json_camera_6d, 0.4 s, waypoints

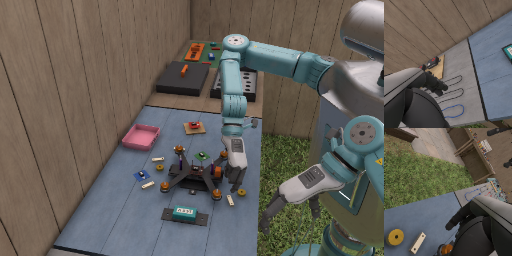R 114 158 956, -20 84 51, 17 54 -82, 32, tips 15 14 124, 15 80 126, 7 43 74. L 202 186 657, -1 83 55, 97 -13 22, 96, tips 15 12 123, 21 -106 124, 4 -106 125. Base. Camera 744, 1 -83 -55
{"right": {"position": [0.114, 0.158, 0.956], "rotation": [0.965, 0.078, 0.250, 0.169, 0.543, -0.822], "gripper": 0.032, "thumb": [0.015, 0.014, 0.124], "index": [0.015, 0.080, 0.126], "middle": [0.007, 0.043, 0.074]}, "left": {"position": [0.202, 0.186, 0.657], "rotation": [-0.254, -0.538, 0.803, 0.967, -0.134, 0.217], "gripper": 0.096, "thumb": [0.015, 0.012, 0.123], "index": [0.021, -0.106, 0.124], "middle": [0.004, -0.106, 0.125]}, "base": [0.000, 0.000, 0.000]}

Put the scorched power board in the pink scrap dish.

{"right": {"position": [0.055, 0.094, 0.974], "rotation": [0.996, 0.088, -0.009, -0.056, 0.544, -0.837], "gripper": 0.033, "thumb": [0.015, 0.014, 0.124], "index": [0.015, 0.080, 0.126], "middle": [0.007, 0.044, 0.073]}, "left": {"position": [0.202, 0.186, 0.657], "rotation": [-0.254, -0.538, 0.804, 0.967, -0.134, 0.217], "gripper": 0.096, "thumb": [0.015, 0.012, 0.123], "index": [0.021, -0.106, 0.124], "middle": [0.004, -0.106, 0.125]}, "base": [0.000, 0.000, 0.000]}
